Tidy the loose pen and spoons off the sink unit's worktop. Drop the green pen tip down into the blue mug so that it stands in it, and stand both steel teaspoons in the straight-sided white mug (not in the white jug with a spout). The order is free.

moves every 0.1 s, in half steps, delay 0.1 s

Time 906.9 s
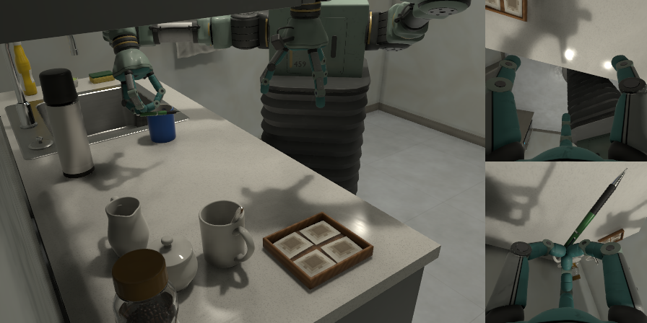C527 R439582480528583452585455471002t500491631i508505631m493505631e408554573 L528568461500600500402500521142t500582647i571459647m429459647e598519466

R537446605440426527500
R532448608439428528500
R525452612436432531500
R516458613435434533500e551498661
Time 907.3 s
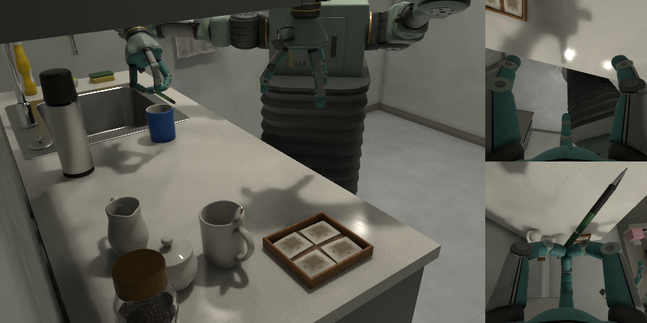C527 R444575493536573442593464512002t500491631i508505631m493505631e409552591 L528568461500600500402500521142t500582647i571459647m429459647e598519466

R506466612435440535500e559514652
R498474606438446535500e563528636
R491484590445456531500e562536610
R488494570456466525500e549536583
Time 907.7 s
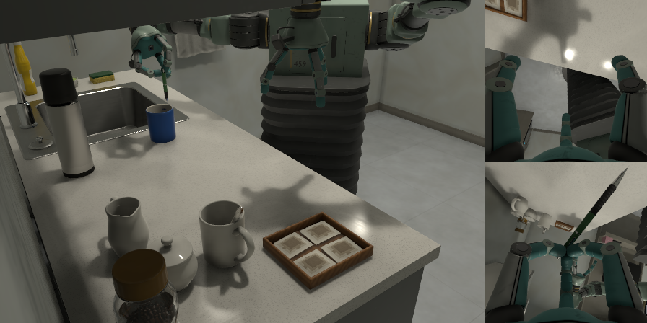C527 R445570511544558431586494551002t500491631i508505631m493505631e420554619 L528568461500600500402500521142t500582647i571459647m429459647e598519466

R489498544471478517500e531530550
R494498524t500502499e515514522
Re505506507
hold
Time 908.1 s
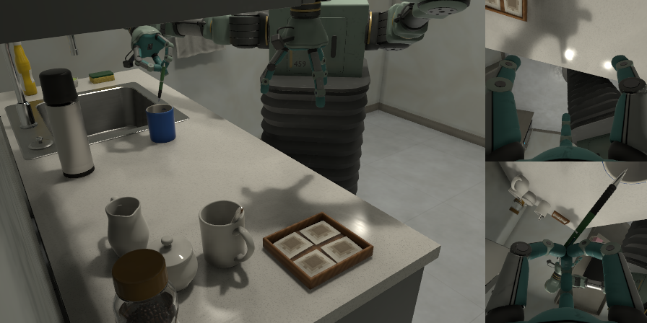C527 R443570516547552429581507558002t500491631i508505631m493505631e424557626 L528568461500600500402500521142t500582647i571459647m429459647e598519466

Ri497498498m503497498
hold
R503498503
R502506504
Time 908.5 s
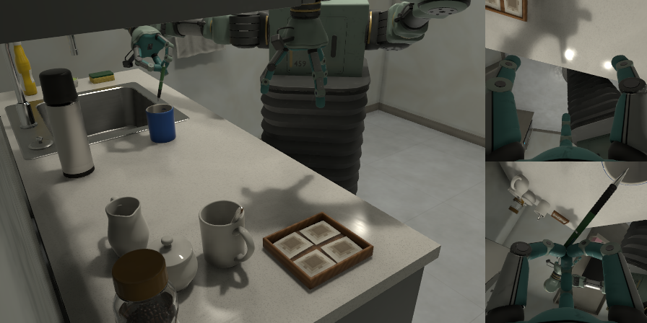C527 R443570516547552429581507559002t500491631i508505631m494504631e425557626 L528568461500600500402500521142t500582647i571459647m429459647e598519466

R499518504
R498536509499502501500
R496554510
R496566513
